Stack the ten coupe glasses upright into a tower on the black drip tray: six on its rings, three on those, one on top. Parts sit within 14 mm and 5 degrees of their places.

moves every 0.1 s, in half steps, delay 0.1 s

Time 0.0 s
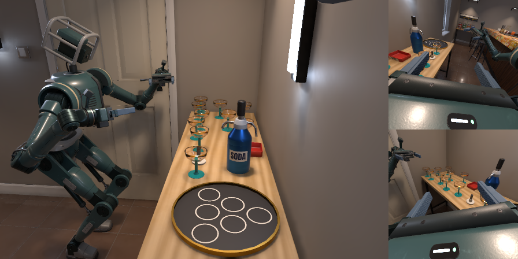C521 R433579506572508569568472432110e336622483 L452576620510506401401504490110e402627701

hold
B500499500
B501497500
B502494499
B504491498
B505488498
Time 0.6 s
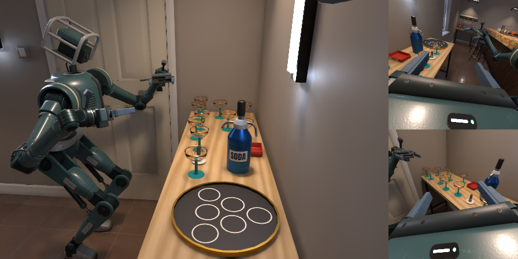C521 R433579504572508568567472432110e337622480 L453576618510506401401504490110e403627698

B506485498
B506482498
B507480497
B508477497
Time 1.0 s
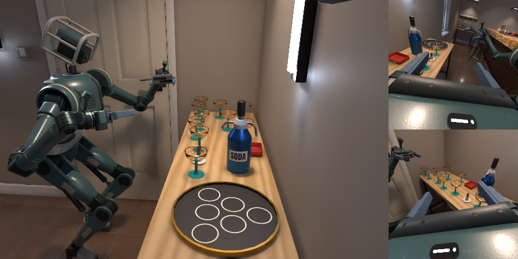C521 R435579496573508568567472431110e338622473 L455576611509506401400504491110e406627690

B510475496
B511472496
B511470495
B511468495
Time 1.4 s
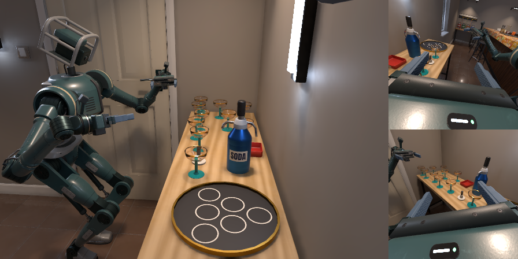C521 R437579484574508567566472431110e340622461 L458576598508506401400504492110e410627677

B512467495
B513465495
B514463495
B514462495
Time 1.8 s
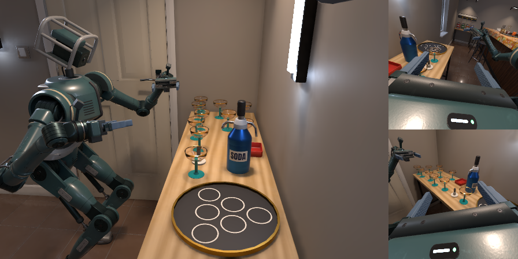C521 R439579468575508566565472430110e342622446 L462576581506506400400504494110e416627661

B515461494
B515461494
B515460494
B515460494
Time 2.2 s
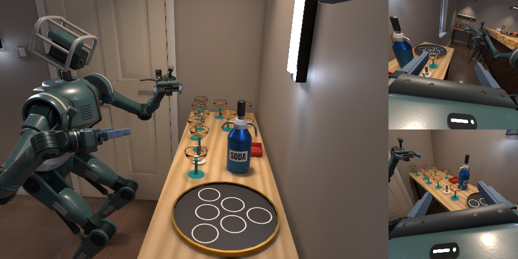C521 R442579449576508565564472428110e345622428 L467576562505506400400504495110e422627642

B515459494
B515459494
B515459494
B514461494
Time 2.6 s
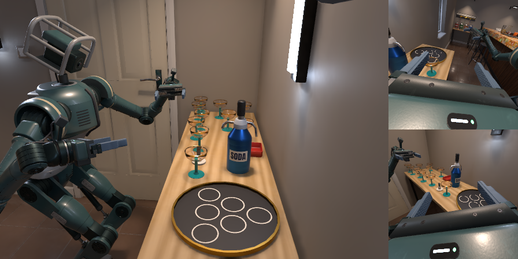C521 R445579429577508563563472427110e347622410 L472576542503506400400504497110e428627623

B514462495
B514463495
B514463495
B513464494
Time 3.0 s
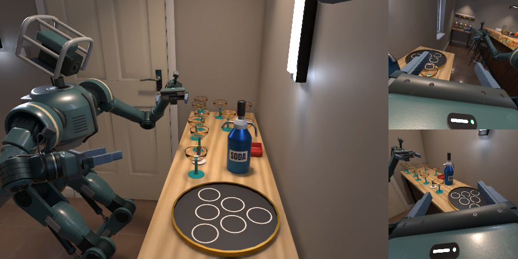C521 R447579411578508562562472426110e348622394 L475576523501506400400504499110e433627605

B512466495
B512469495
B511471496
B510473496
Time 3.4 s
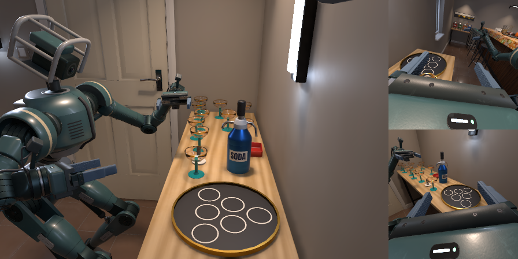C521 R448579394579508561560472425110e350622380 L479576506500506400400504500110e437627590

B509474496
B509477497
B508480497
B507483497
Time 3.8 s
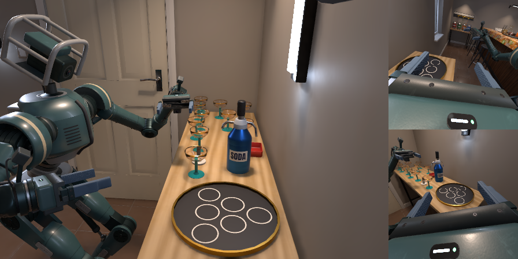C521 R449579383579508560560472425110e350622371 L480576495499506400400504501110e439627581

B505485498
B504488499
B503491499
B502494499
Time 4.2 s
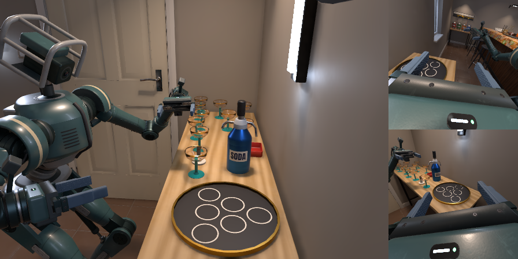C521 R449579376580508560559472424110e351622364 L482576487498506400400504502110e442627572

hold
hold
hold
hold
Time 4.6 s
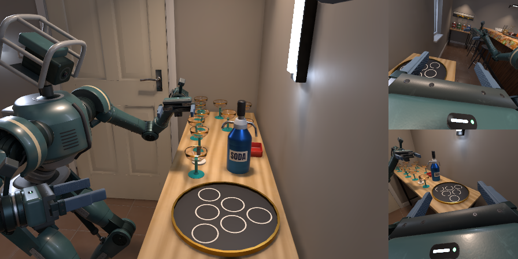C521 R449579375580508560559472424110e351622363 L482576486498506400400504502110e442627572

hold
R500498500 L500498500
R500494500e500494500 L500494500e500494500
R500484500e500484500 L500484500e500484500
R500472500e500472500 L500472500e500472500
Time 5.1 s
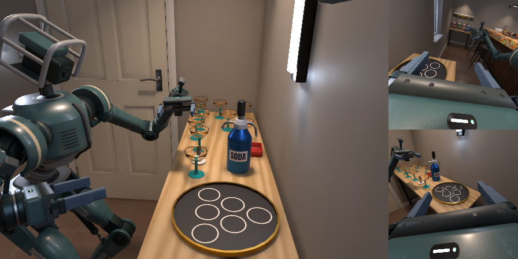C521 R449578374580508560559472424110e351620363 L482574486498506400400504502110e442626572

R500462500e500462500 L500462500e500462500
R500454500e500456500 L500454500e502456500
R500448500e501450496 L500448500e504452499
R500450500e502454498 L500450500e504454499
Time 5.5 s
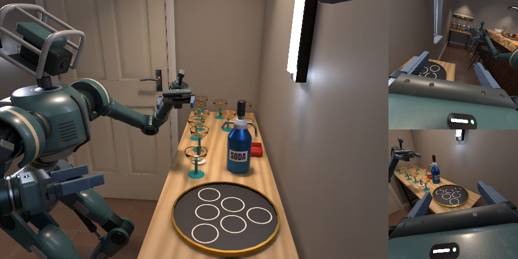C521 R449568375580508560559472424110e351611363 L482565486498506400400504502110e442617571

R500456500e500458500 L500456500e500458500
R500460500e500460502 L500460500e498460500
R500460500e500458500 L500458500e498458500
R500458500e500458500 L500458500e500456500
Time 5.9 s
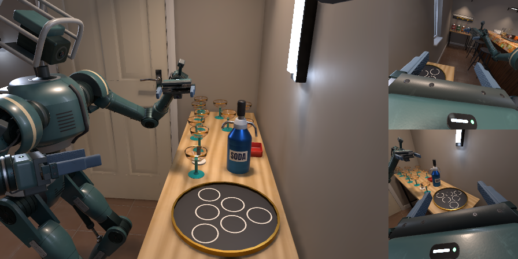C521 R449559374580508560559472424110e351602362 L482555486498506400400504502110e442608571

R500456500e500456500 L500456500e500456500
R500454500e500456500 L500456500e500456500
R500454500e500456500 L500454500e500456500
R500458500e498458500 L500458500e498458500
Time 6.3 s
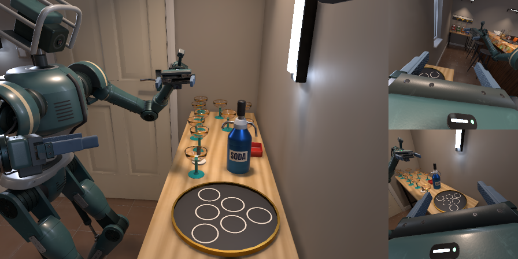C521 R449549375580508560559472424110e351592362 L482546486498506400400504502110e443598571

R500460500e498458500 L500460500e498458500
R500456500e500456500 L500456500e500456500
R500456500e500456500 L500456500e500456500
R500456500e500456500 L500456500e500456500
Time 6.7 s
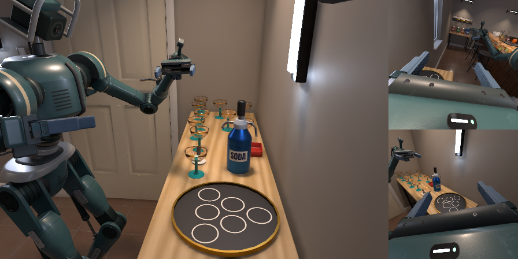C521 R449540375580508560559472424110e351583362 L482536486498506400400505502110e442589571

R500458500e500458500 L500458500e500456500
R500458500e500460500 L500458500e500458500
R500460500e500460500 L500460500e500460500
R500460500e500460500 L500460500e500460500
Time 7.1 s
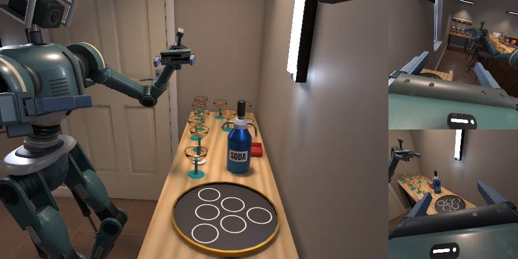C521 R449531375580508560559472424110e351574362 L482528486498506400400504502110e442580571

R500464500e498462502 L500464500e498462500
R500472500e497466505 L500472500e494466501
R500484500e497480505 L500482500e494478501
hold
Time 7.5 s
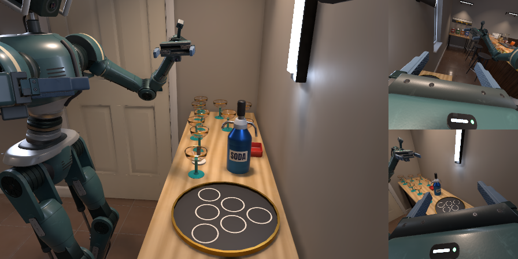C521 R449525374580508560559472424110e351567363 L482521486498506400400504502110e442573572

hold
hold
hold
hold
B501500500
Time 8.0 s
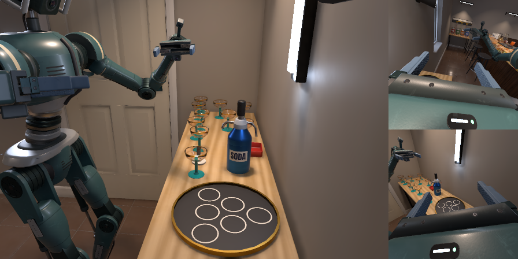C521 R449525375580508560559472424110e351567363 L482521486498506400400504502110e442573572

B508500500
B521500500
B536499500
B548498499
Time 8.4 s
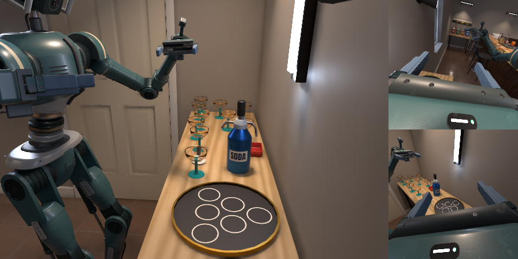C521 R456524373580507560559472424110e358567362 L489521485498506400400505502110e449573570

B556498499
B561498499
B562498500
B559498500
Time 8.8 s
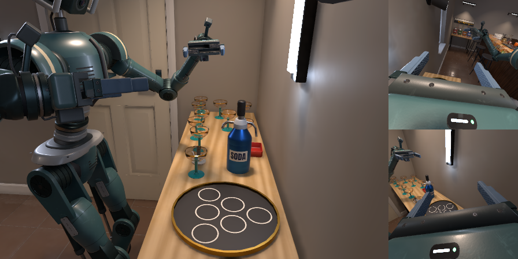C521 R482525367580508559559472424110e382567356 L514521479498506400400504502110e474573565

B553499500
B543499499
B530499499
B516499500
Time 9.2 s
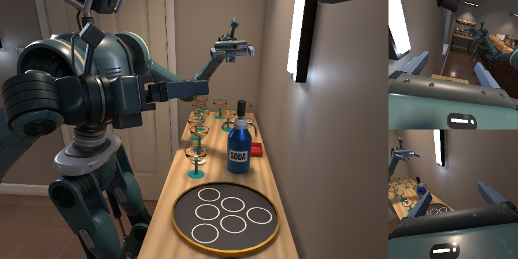C521 R501525363580508559559472424110e401567352 L534522475498506400400504503110e493573560

hold
hold
hold
hold
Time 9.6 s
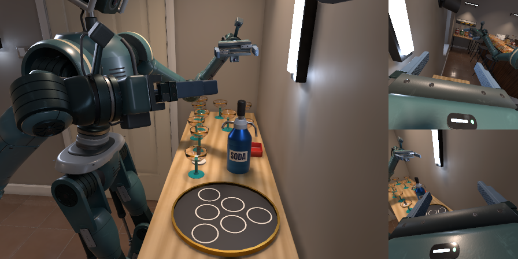C521 R501524363580508559559472424110e402567352 L533521475498506400400505502110e494573560

hold
hold
hold
E509504
E533515
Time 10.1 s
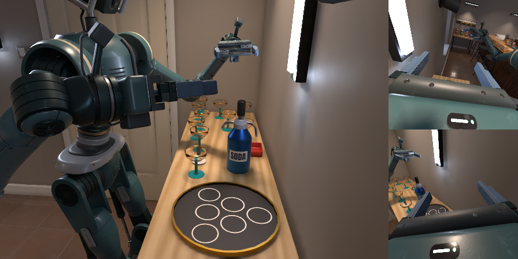C521 R501525363580508559559472424110e402567352 L534521474498506400400504502110e494573560

E566530
E596543
E612551
E608549
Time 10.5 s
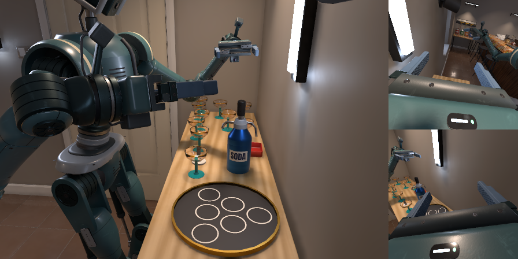C521 R501525363580508559559472424110e402567352 L534521474498506400400504502110e494573560

E585538
hold
hold
hold
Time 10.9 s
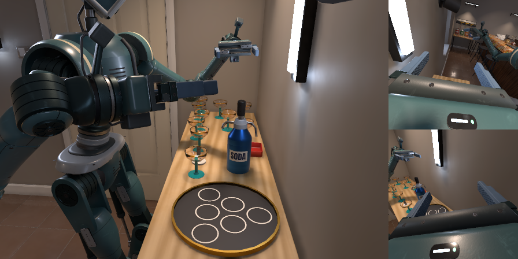C521 R501525363580508559559472424110e402567352 L534521474498506400400504502110e494573560

hold
hold
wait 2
L494514515504496502500
L486528531509492504500
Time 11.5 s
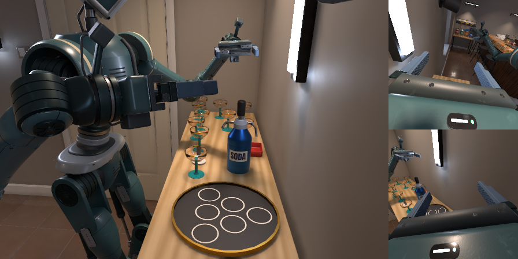C521 R501525363580508559559472424110e402567352 L534521475498506400400504502110e493573562

L478546554514486508500
L472560568517482510500
L468570578520478513500
L469572580524476515500
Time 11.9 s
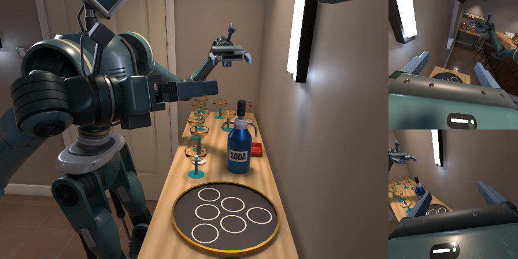C521 R501525363580508559559472424110e402567352 L529532487509517402400499491110e479575577

L469572580527476514500
L467572579527476514500e406484568
L468570578526476516500e407490553
L470570578526474516500e409494538
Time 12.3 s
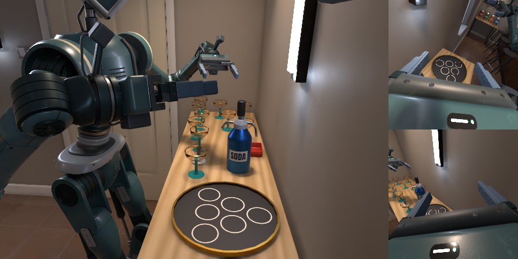C521 R501525363580508559559472424110e402567352 L522547503523536410404492472110e459572592

L470570577526474516500e412500525
L470570577526474516500e418508512
L470570577526474516500e423514501
L470570578527474514500
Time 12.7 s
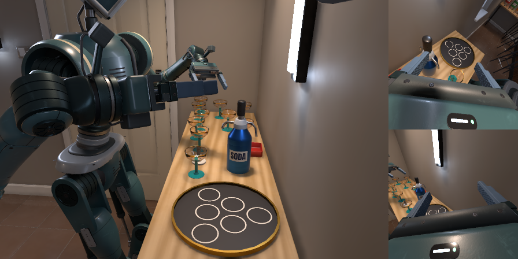C521 R501525363580508559559472424110e402567352 L515562519534555424413488453110e442574595

L468570578528474515500
L467572579528474517500
L467576579526474516500
L463580578526474516500
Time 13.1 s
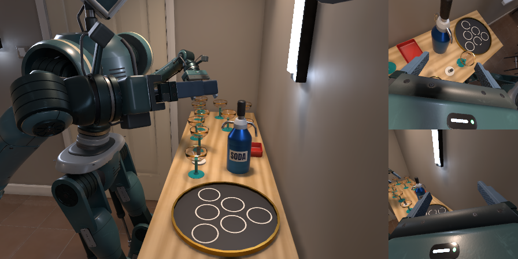C521 R501525363580508559559472424110e402567352 L509577535539572443424490435110e425576592

L461582577526474516500
L461586572526476516500
L467588560522478514500
L474586543519482511500
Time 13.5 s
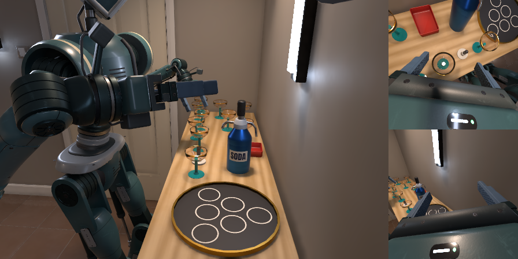C521 R501525363580508559559472424110e402567352 L501595551539585464438496422110e410577587

L488570523514486508500
L499550508509492504500
L503528499
L503514499
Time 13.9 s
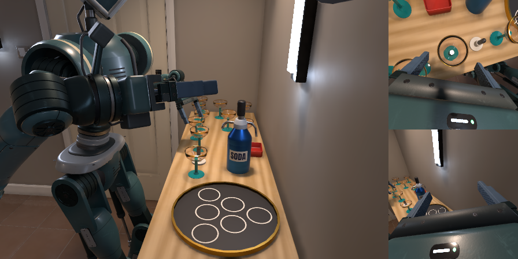C521 R501525363580508559559472424110e402567352 L499607555538589475445500417110e406577584

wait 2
L500500500
hold
L501502498
L510514491
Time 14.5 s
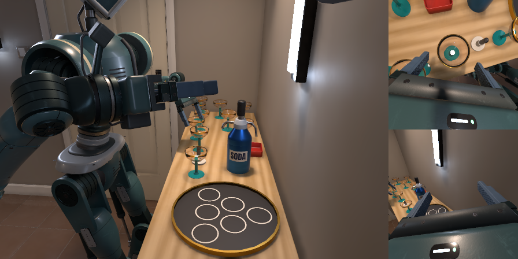C521 R501525363580508559559472424110e402567352 L499609555538589475445501417110e406578584

L520530485
L526546481
L527554479
L523550482
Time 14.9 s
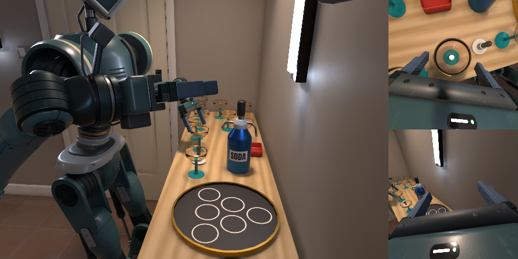C521 R501525363580508559559472424110e402567352 L504618551538589476445500416110e411581583

L519540487498500499492
L510524491
L503512497500500500500
L500504500
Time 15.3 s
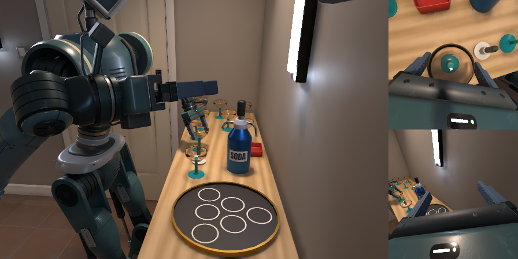C521 R501525363580508559559472424110e402567352 L507624550538589475445500416102e413583582

hold
L500500500500500500482
hold
hold
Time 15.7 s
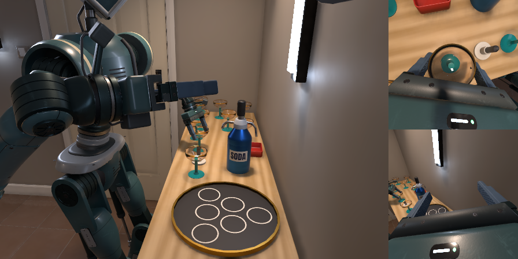C521 R501525363580508559559472424110e402567352 L507624550538589475445500416091e413583582

L500500500
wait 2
L500480500
L502456496
L507432484500502500500
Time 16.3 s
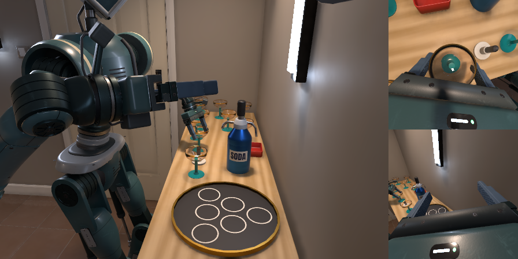C521 R501525363580508559559472424110e402567352 L507622550538589475445500416091e414583583

L515418465500506500500
L521416444500508500500
L526422426500510500500
L527430416498512499500
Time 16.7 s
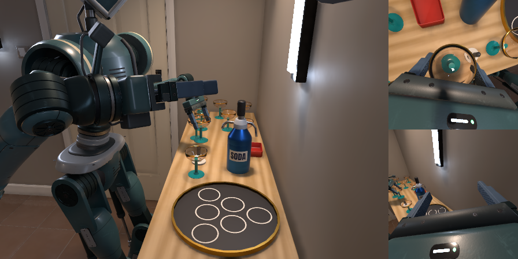C521 R501525363580508559559472424110e402567352 L510605541537589474442500419091e430582588

L525434410498512499500e620500496
L518438405498512499500e623504478
L513440401498514499500e626494473
L511446397498516499500e629476472
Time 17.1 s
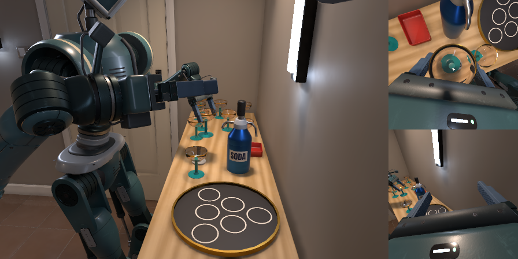C521 R501525363580508559559472424110e402567352 L514592521534589471435500424091e456582585

L511452396499514497500e627464465
L515464393498514499500e620464452
L523474390498514499500e607478432
L533488392498516499500
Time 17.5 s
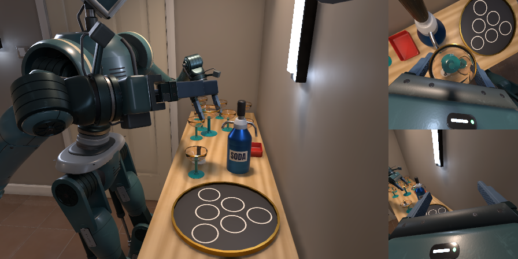C521 R501525363580508559559472424110e402567352 L517584500531589468427500431091e482575575

L539498393498516499500
L544510395498516499500
L550518397498516499500
L555524402498514499500
